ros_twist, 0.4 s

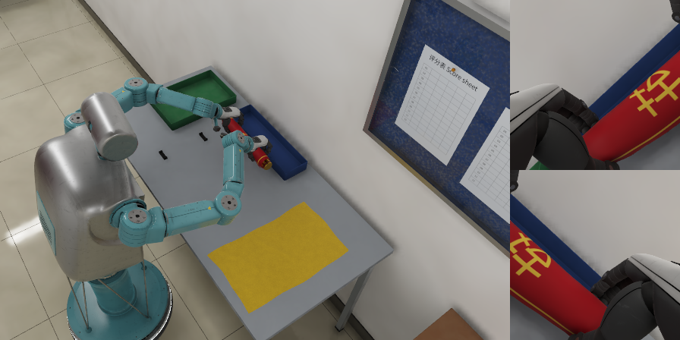R 706 -38 879, 20 1 -98, 98 3 20, 40, tips 16 12 124, 21 66 126, 4 67 126. L 698 146 879, 20 1 -98, -98 -4 -20, 39, tips 15 -15 125, 21 -69 126, 4 -70 126. Base. Camera -77 -1063 2324, 38 51 -77, 84 -55 5

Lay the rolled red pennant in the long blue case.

right_twist: {linear: {x: 0.000, y: 0.000, z: 0.000}, angular: {x: 0.00, y: 0.00, z: 0.00}}
right_gripper: {position: 0.025}
right_thumb: {thumb_x: 0.000, thumb_y: 0.000, thumb_z: 0.000}
right_index: {index_x: 0.000, index_y: 0.000, index_z: 0.000}
right_middle: {middle_x: 0.000, middle_y: 0.000, middle_z: 0.000}
left_twist: {linear: {x: -0.001, y: 0.000, z: -0.002}, angular: {x: 0.00, y: 0.00, z: 0.00}}
left_gripper: {position: 0.024}
left_thumb: {thumb_x: 0.000, thumb_y: 0.000, thumb_z: 0.000}
left_index: {index_x: 0.000, index_y: 0.000, index_z: 0.000}
left_middle: {middle_x: 0.000, middle_y: 0.000, middle_z: 0.000}
cmd_vel: {linear: {x: 0.035, y: 0.004}, angular: {z: 0.000}}
